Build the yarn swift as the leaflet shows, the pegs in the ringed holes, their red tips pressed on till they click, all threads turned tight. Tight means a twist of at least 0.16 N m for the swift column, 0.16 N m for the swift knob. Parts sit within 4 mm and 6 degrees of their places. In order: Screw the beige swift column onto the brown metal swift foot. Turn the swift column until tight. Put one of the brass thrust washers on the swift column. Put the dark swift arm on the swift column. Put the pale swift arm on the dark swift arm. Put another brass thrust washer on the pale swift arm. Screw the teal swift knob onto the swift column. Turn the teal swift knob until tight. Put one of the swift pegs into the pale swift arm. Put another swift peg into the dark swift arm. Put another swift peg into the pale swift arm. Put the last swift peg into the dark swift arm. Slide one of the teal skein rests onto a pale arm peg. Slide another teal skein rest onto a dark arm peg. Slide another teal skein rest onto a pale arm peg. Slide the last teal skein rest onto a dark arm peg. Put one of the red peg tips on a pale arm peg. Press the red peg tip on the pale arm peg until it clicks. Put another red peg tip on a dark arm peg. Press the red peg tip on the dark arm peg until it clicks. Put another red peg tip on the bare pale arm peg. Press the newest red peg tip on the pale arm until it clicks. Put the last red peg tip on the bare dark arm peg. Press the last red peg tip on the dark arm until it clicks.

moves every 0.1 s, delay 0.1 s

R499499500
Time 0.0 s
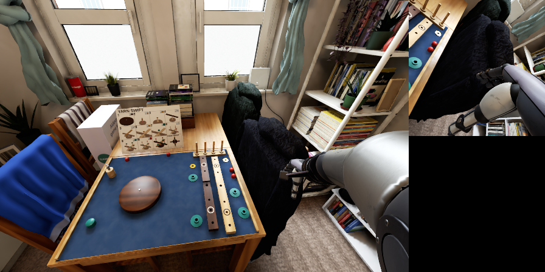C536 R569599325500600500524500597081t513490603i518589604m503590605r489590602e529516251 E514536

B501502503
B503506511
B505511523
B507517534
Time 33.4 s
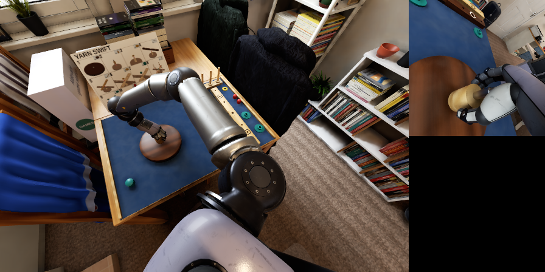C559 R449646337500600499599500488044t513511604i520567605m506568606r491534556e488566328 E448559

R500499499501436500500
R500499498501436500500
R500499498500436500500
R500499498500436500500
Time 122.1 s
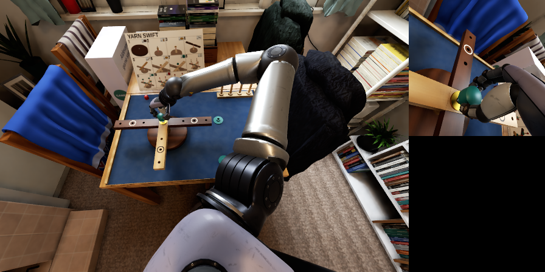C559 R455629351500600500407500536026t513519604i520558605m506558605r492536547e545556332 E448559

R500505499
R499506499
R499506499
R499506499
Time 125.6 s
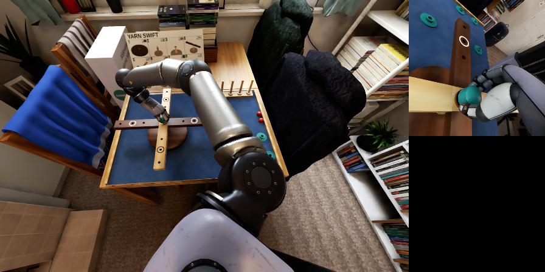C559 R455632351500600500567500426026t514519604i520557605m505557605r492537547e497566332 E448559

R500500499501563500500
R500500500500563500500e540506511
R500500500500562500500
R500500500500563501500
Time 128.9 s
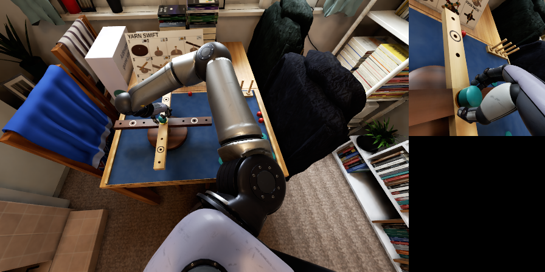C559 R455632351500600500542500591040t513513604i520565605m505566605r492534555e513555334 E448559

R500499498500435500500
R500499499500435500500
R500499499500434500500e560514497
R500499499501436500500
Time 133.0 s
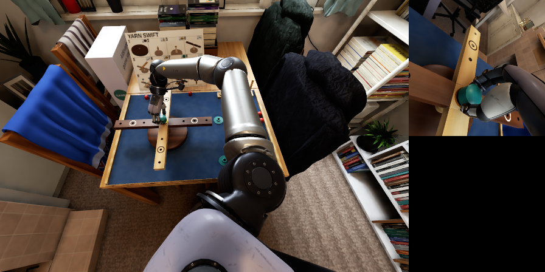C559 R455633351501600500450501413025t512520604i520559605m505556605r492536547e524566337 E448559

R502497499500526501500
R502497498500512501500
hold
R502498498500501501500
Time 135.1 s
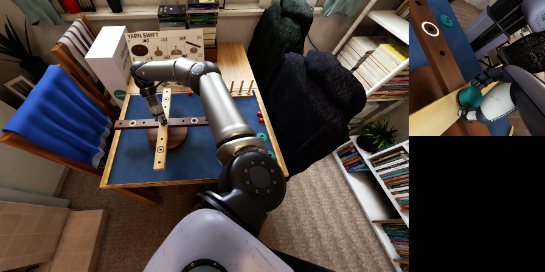C559 R455633351499600500559500419041t512513605i520566605m505566605r492534554e500567333 E448559

R500499499500434500500
R500499499500434500500r500500501
R500499499501435500500
R500498499501435500500
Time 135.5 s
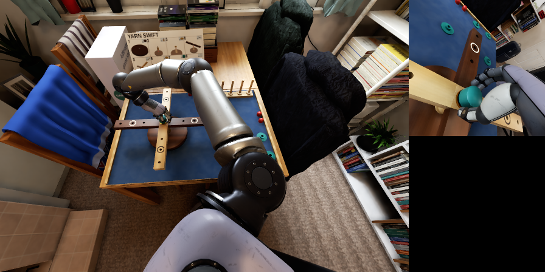C559 R455633351499600500599500489040t512513605i520566605m505566605r492534555e497562332 E448559

R500498499501435500500
R500499499500435500500
R500499499500435500500
R500499499500435500500e537489506
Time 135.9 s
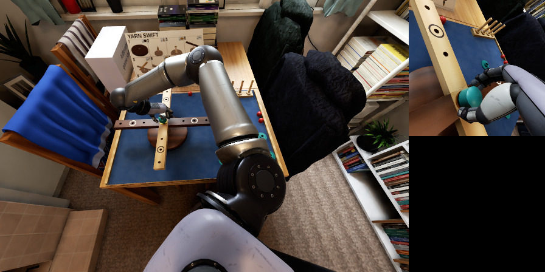C559 R455633352500600500575501566040t512513605i520566605m505566605r492534555e505556333 E448559

R500499498500435500500
R500499498500435500500
R500499498501435500500
R500499498501434500500
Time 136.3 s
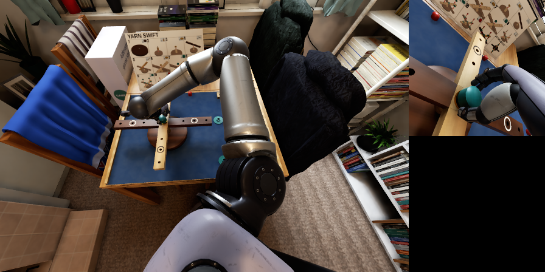C559 R455633351500600500492500600040t512513605i520566605m505566605r492534555e521554335 E448559

R500499498500434500500e561516498
R500499499500436500500
R500499500500446501500
R500499500500459501500
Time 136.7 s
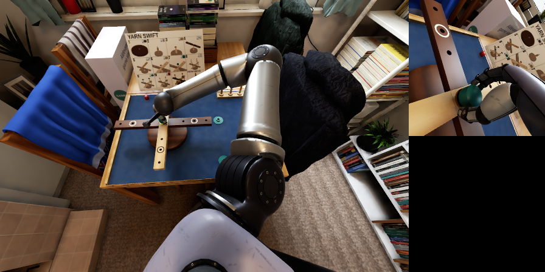C559 R455633351501600499431501572040t512513605i520566605m505566605r492534555e540559334 E448559

R499499501500476501500
hold
hold
hold
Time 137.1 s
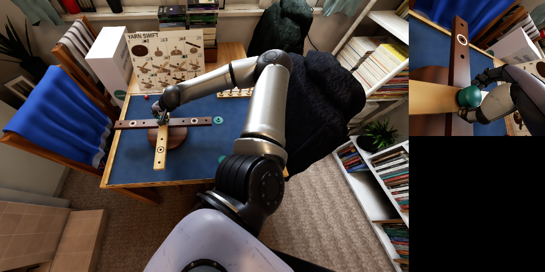C559 R455633351500600500417500556040t512513605i520566605m505566605r492534555e544560333 E448559

hold
R500499499500501500500t500505500i500495500m500495500
R500500499500502500500
R500500499501504500500t500505500i500495500m500495500
R499500499501506500500t500505500i500495500m500495500
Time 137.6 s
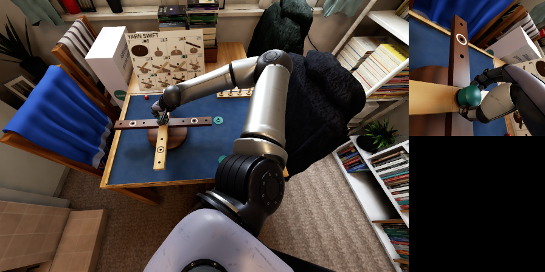C559 R455633351500600500419500559031t512518605i520561605m505560605r492534555e543560333 E448559

R499499499500508500500t500504500i500495500m500495500
R499499499500514500500t500499500i500495500m500495500
R500500499500531499500t501502500i500499500m500499500
R500500498500549499500t502509498i500497499m500498499r500500499
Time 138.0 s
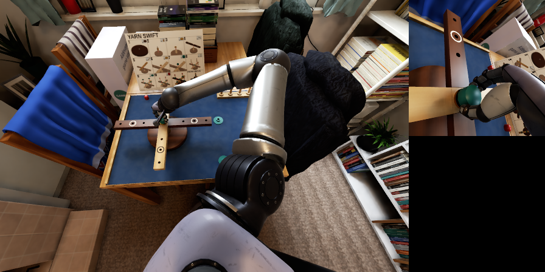C559 R455633351500600499437501578028t512517605i520559606m505558606r492534555e540559334 E448559

R499500498500560500500t502515497i499495499m500496498r500500497
R499499499501564500500t502516496i499493498m500494497
R499499499501565500500i499492498m500493498e444495501
R499499500501566500500t504515496r500500498
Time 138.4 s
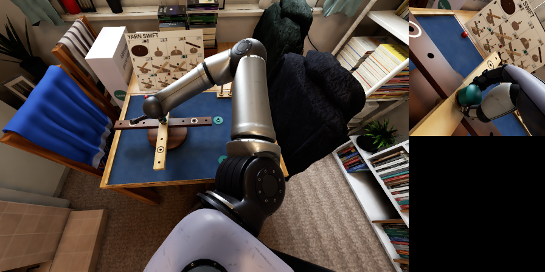C559 R455633351500600499501501600026t511519604i520558605m505557605r492534553e522554335 E448559

R499498500501566500500r500500498
R499498500500566499500r500500498
R499499499500566499500
R499499500500566500500r500500498
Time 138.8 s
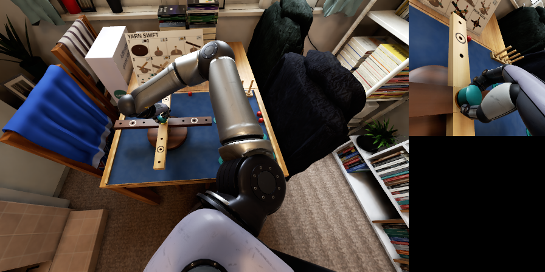C559 R455633351500600500575500567026t511519604i520557605m505557605r492534551e505556334 E448559

R499498500500565500500
R499498500500565500500
R499498500500566500500t505516497r500501498
R499498500500566500500
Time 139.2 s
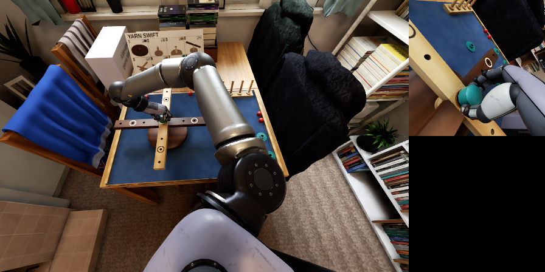C559 R455633351500600500600500491026t511519604i520558605m505557605r492534549e497562332 E448559

R500498501500566500500
R500499501500566500500
R501499501500566501500t505515496r499501499
R501499501500566501500
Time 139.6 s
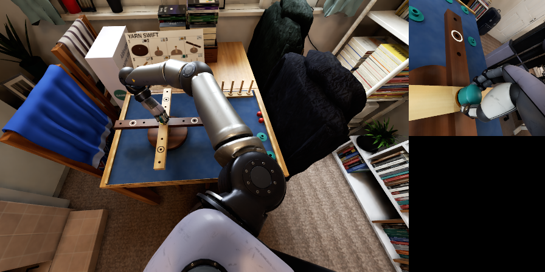C559 R455633351500600500553500415026t512520605i520558605m505557605r492535547e499567333 E448559

R501498501500566501500
R502498500500566500500
R502498500500566501500
R502498500499564501500
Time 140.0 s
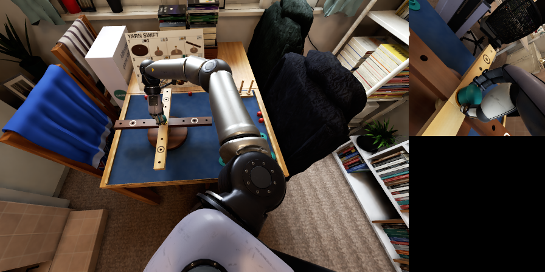C559 R455633351501600501484501401026t512520604i520558605m505557605r491536547e515567337 E448559

R502498499499555501500
R501498499499543501500
R501498499500526501500
hold
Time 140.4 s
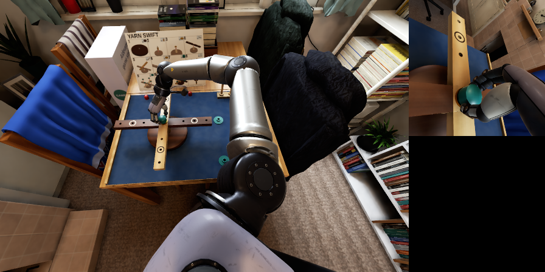C559 R455633351501600500434500425026t512520604i520558605m505557605r491536547e529566336 E448559

hold
hold
R501498498500499501500t504511498i499494499m500495498
R501498498500498501500t501504499i500498499m500498499
R501498498500494501500t500499500i500501500m500501500
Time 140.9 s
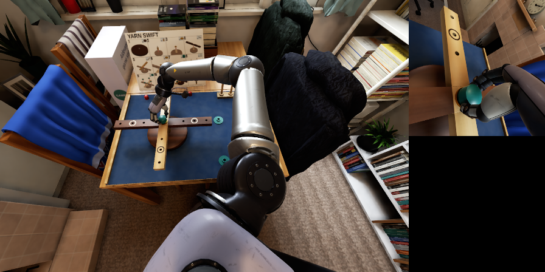C559 R455633351500600500432500427026t512520604i520559605m505557605r491536547e530566336 E448559

R501498499500487500500t500498500i500502500m500502500
R501498499500469500500t500497500i500504500m500503500
R500499499501451500500t500496500i500505500m500504500
R499500499500439501500t501495500i500505500m500507500r500499504
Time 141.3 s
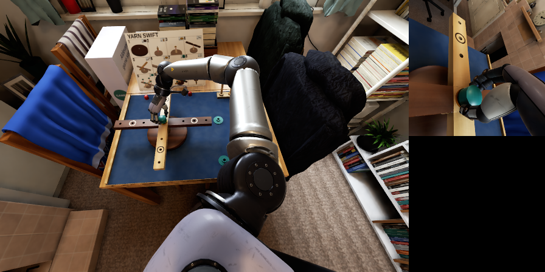C559 R455633351500600500452500412032t512517604i520562605m505561606r491536547e520566337 E448559

R499499499500435500500
R499499499500434500500t501498500m500503500r500500506
R500498499500434500500r501499505
R500499499500434500500
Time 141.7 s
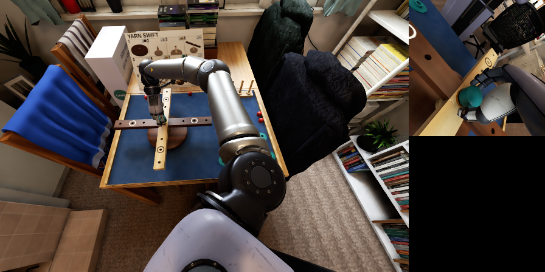C559 R455633351499600500531500405041t513513604i520566605m505567606r491535552e502568334 E448559

R500499499501434500500r500499503
R500499499501434500500
R500498499501435500500r500500501
R500498499501435500500e505487501
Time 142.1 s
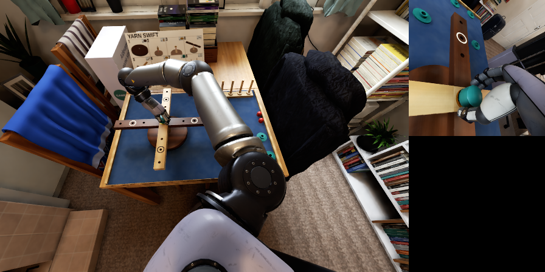C559 R455633351499600500591500459041t513513604i520566605m505566606r491534555e496564332 E448559

R500499499501435500500
R500499499500435500500
R500499499500435500500
R500498499500435500500
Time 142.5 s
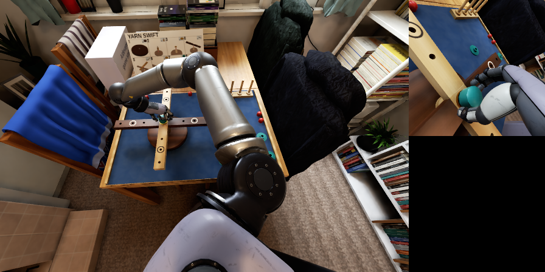C559 R455633351500600500587501548041t513513604i520566605m505566606r492534555e502558333 E448559

R500499498500434500500
R500499498501435500500
R500499498501435500500
R500499498500435500500
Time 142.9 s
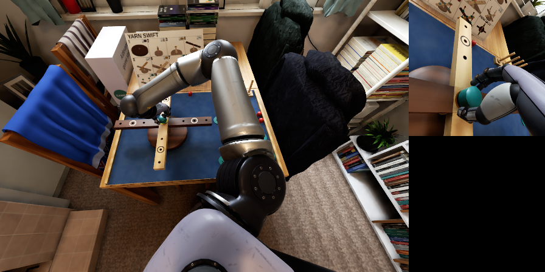C559 R455633351500600500523500597041t513513604i520566605m505566606r492534555e517554335 E448559

R500499499500435500500e561510501
R500499499500434500500
R500499499500436500500
R500499499500446501500
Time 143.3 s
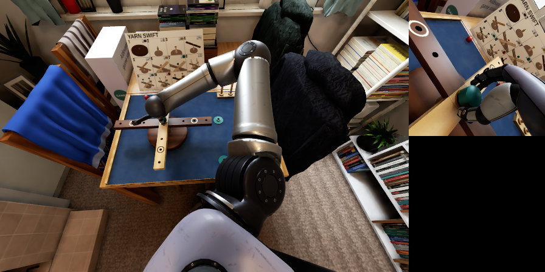C559 R455633351501600499453501588041t513513604i520566605m505566606r492534555e537558334 E448559

R499499500500459501500
R499499501501476501500
hold
hold
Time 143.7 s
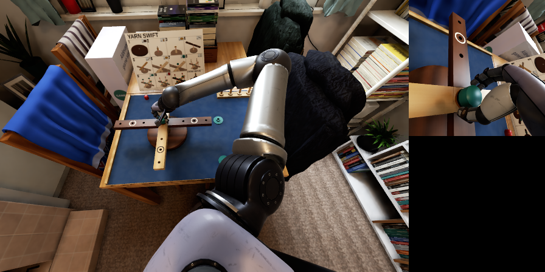C559 R455633351500600500418500557041t513513604i520566605m505566606r492534555e543559333 E448559

hold
hold
R500500499500501500500t500505500i500495500m500495500
R500500499500502500500
R500500499500504500500t500505500i500495500m500494500
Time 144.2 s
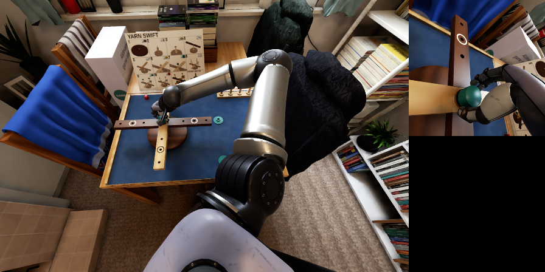C559 R455633351500600500418500557035t513516605i520562605m505563606r492534555e543560333 E448559

R500499499500505500500t500504500i500495500m500494500
R500499499500508500500t500504500i500495500m500494500
R500500499500514500500t500501500i500495500m500494500
R500500499500531499500t500502499i499498499m500498499
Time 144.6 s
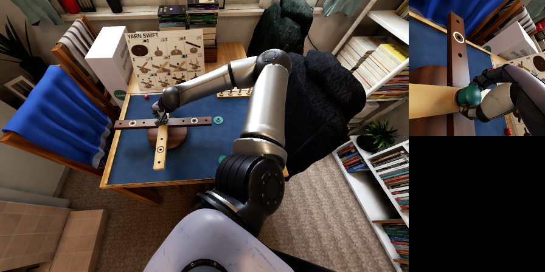C559 R455633351500600500424500565028t512518605i521558606m505558606r492534555e542559333 E448559

R500500499500549499500t501508498i499496499m500497498r500500499
R499500499500560500500t502514497i498494498m500494497r500500497e451488506
R499499499501564500500t502515497i499493499
R499499499501565500500i499493498m500493498
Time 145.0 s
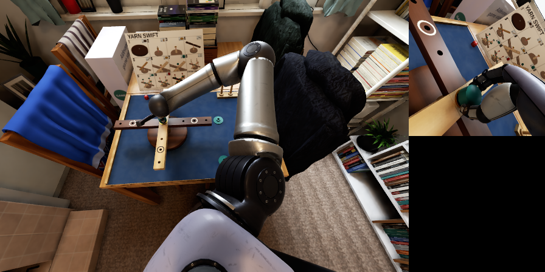C559 R455633351500600499491501600026t512519604i520558605m505557605r492534553e527555335 E448559

R499499499501566500500m500494498r500500498
R499499499501566500500t503515497r500500498e449504496
R499499499500566500500r500500498
R499499499500565500500
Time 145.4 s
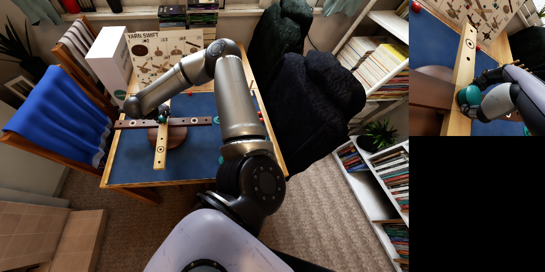C559 R455633351499600500560500580026t511519604i520557605m505557605r492534551e509555334 E448559

R499499499500565500500t504515497i499494499r500500498
R499499500500565499500
R499499500499566500500
R500499500500566500500t505515496r500501498
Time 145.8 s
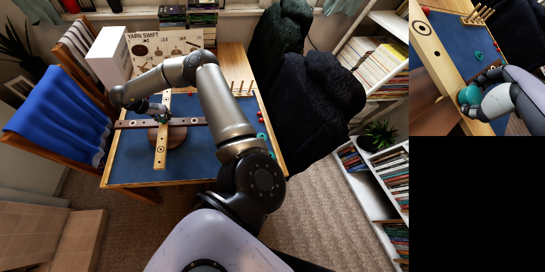C559 R455633351500600500600500501026t511519604i520558605m505557605r492534549e498561332 E448559

R500499500500566500500
R500499500500565500500
R500499501500565500500
R501499501500566501500t504514497i499492498r500501499
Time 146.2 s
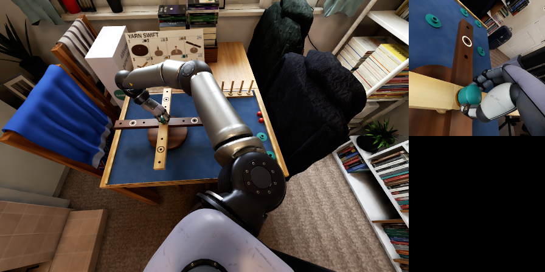C559 R455633351500600500576500436026t512520604i520558605m505557605r492535548e497567332 E448559

R501499501500566501500
R502498500500566501500
R502499500500566500500
R502499500500567501500
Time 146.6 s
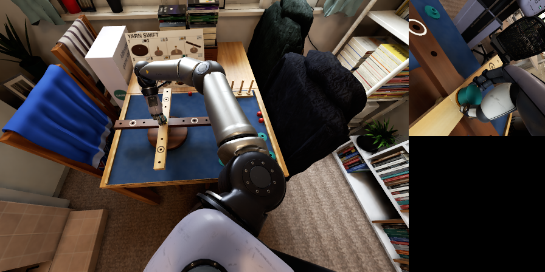C559 R455633351501600501505501400026t512519604i521558605m505557605r492536547e510568336 E448559

R501498500500565501500
R501498500499555501500
R501498499499542501500
R501498499499526501500
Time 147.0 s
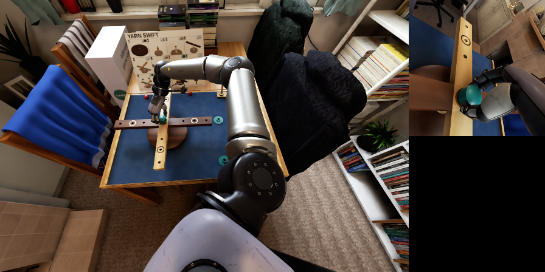C559 R455633351501600500440500420026t512519604i521558605m505557605r492536547e527566337 E448559

hold
hold
hold
hold
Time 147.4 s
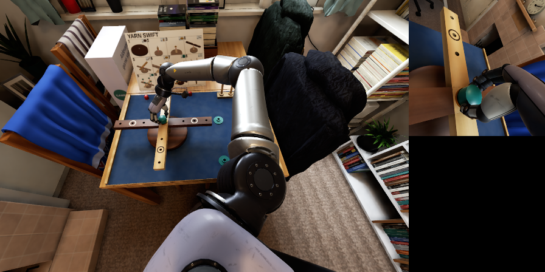C559 R455633351501600499432500427026t512519604i521558605m505557605r492536547e530566336 E448559

R500499498500500500500
hold
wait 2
R501498499501499501500t503509498i499496499m500497499
R502498499501497502500t501502500i500499500m500499500
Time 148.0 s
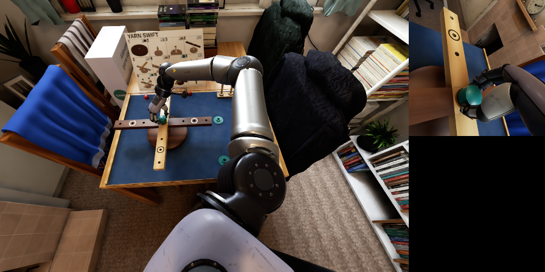C559 R455633351501600499432500427026t512519604i520558605m505557605r492536547e529566336 E448559

R502498499501494502500t500499500i500501500m500501500
R501498499501487501500t500497500i500502500m500503500
R501499500501469500500t500497500i500504500m500504500
R500499500501451500500t500494500i500507500m500507500r500499501
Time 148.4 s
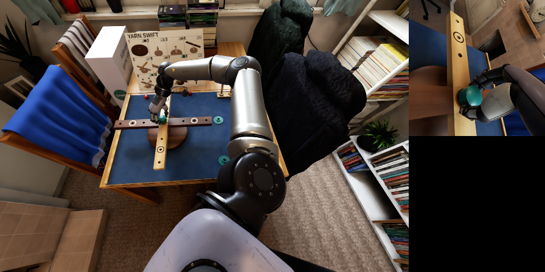C559 R455633351500600500446500416032t512516604i520560605m505561605r492536547e525566337 E448559

R499499500500439500500t501496500m500506500r500499504
R499499499500435500500t501498500r500498506
R499499498500434500500m500501500r500499506
R500499498500434500500i499500500r500499505
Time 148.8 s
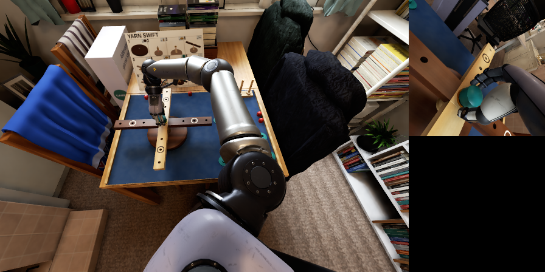C559 R455633351500600500521500402041t512513604i521566605m505566606r492534552e506568335 E448559

R500499499500435500500r500500503
R500499499500435500500
R500498499501434500500
R500498499501434500500
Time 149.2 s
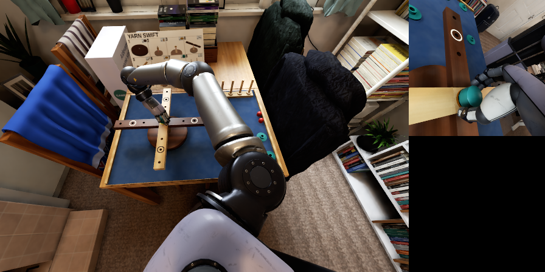C559 R455633351499600499586500450041t513513604i520566605m505566606r492534555e497565332 E448559

R500499499501434500500
R500499499500435500500
R500499499500435500500
R500499499500435500500
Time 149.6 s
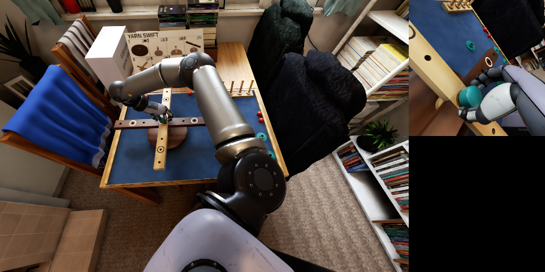C559 R455633351499600500592501540041t513513604i520566605m505566606r492534555e500559332 E448559

R500499499501435500500
R500498498501435500500e537489506
R500498498500435500500
R500499498500435500500
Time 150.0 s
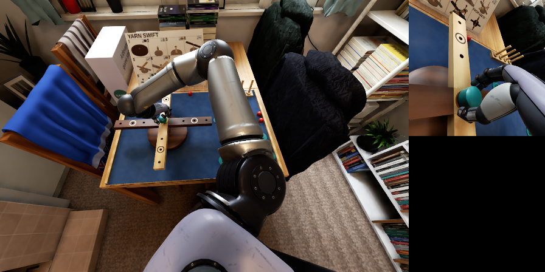C559 R455633351500600500543500590041t513513604i520566605m505566606r492534555e512554334 E448559

R500499499500435500500
R500499498500434500500
R500499498500434500500
R500499499501436501500
